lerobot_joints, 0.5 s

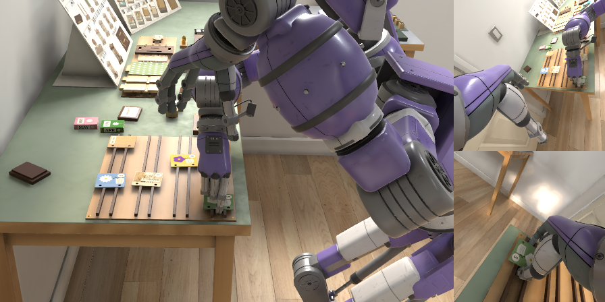R joints 98 23 -73 115 74 -67 -5, 387 96 15, 0 2 -100, -2 100 2, 34, tips 15 13 124, 15 81 126, 6 44 70, -10 40 62. L joints 139 77 -58 97 116 -100 -15, 421 340 323, 0 -1 -100, -67 75 0, 96, tips 15 12 123, 21 -106 124, 4 -106 125, -13 -107 122. Torso joints 307. Base. Camera 417 1060 676, -4 -87 -49, -100 2 4
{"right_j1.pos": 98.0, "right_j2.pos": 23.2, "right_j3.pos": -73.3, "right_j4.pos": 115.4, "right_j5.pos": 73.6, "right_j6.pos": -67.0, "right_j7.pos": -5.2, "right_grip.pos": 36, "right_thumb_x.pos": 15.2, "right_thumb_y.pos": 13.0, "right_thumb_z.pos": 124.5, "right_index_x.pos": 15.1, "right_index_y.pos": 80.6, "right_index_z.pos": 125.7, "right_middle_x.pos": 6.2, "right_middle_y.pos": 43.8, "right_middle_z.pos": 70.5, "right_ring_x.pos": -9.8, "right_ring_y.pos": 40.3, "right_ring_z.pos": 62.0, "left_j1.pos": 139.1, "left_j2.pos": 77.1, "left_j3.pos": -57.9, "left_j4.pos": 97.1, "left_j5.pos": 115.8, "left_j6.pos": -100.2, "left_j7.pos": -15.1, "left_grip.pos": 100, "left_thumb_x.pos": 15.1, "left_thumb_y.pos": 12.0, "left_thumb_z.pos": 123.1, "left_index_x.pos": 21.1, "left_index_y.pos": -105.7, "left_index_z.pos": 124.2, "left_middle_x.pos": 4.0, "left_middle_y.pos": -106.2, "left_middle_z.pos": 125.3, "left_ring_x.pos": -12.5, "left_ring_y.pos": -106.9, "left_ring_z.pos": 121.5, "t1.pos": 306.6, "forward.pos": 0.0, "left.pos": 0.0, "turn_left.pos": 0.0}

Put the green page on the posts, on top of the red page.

{"right_j1.pos": 101.0, "right_j2.pos": 24.7, "right_j3.pos": -70.5, "right_j4.pos": 117.5, "right_j5.pos": 77.8, "right_j6.pos": -69.6, "right_j7.pos": -4.2, "right_grip.pos": 20, "right_thumb_x.pos": 15.3, "right_thumb_y.pos": 18.9, "right_thumb_z.pos": 124.4, "right_index_x.pos": 15.4, "right_index_y.pos": 76.5, "right_index_z.pos": 125.5, "right_middle_x.pos": 6.2, "right_middle_y.pos": 43.8, "right_middle_z.pos": 68.3, "right_ring_x.pos": -9.8, "right_ring_y.pos": 41.4, "right_ring_z.pos": 60.0, "left_j1.pos": 139.0, "left_j2.pos": 77.1, "left_j3.pos": -57.9, "left_j4.pos": 97.3, "left_j5.pos": 115.8, "left_j6.pos": -100.1, "left_j7.pos": -15.1, "left_grip.pos": 100, "left_thumb_x.pos": 15.1, "left_thumb_y.pos": 12.0, "left_thumb_z.pos": 123.1, "left_index_x.pos": 21.1, "left_index_y.pos": -105.7, "left_index_z.pos": 124.2, "left_middle_x.pos": 4.0, "left_middle_y.pos": -106.2, "left_middle_z.pos": 125.3, "left_ring_x.pos": -12.5, "left_ring_y.pos": -106.9, "left_ring_z.pos": 121.5, "t1.pos": 307.1, "forward.pos": 0.0, "left.pos": -0.1, "turn_left.pos": 0.0}
